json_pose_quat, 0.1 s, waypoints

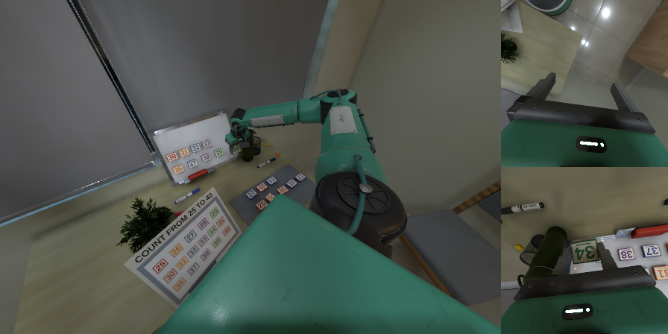R 605 -545 920, 25 -9 -96, 24 97 -3, 51. L 504 497 1304, 0 0 -100, 0 100 0, 110. Base. Head -50 45. Camera 106 -63 1484, 45 -54 -71, -77 -64 0
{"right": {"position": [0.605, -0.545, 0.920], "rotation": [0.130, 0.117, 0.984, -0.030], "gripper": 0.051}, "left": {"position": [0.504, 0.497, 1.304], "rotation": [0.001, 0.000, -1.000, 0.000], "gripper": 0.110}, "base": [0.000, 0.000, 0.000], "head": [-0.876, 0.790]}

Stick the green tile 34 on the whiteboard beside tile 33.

{"right": {"position": [0.670, -0.544, 0.926], "rotation": [0.199, 0.121, 0.972, -0.038], "gripper": 0.042}, "base": [0.000, 0.000, 0.001], "head": [-0.865, 0.788]}
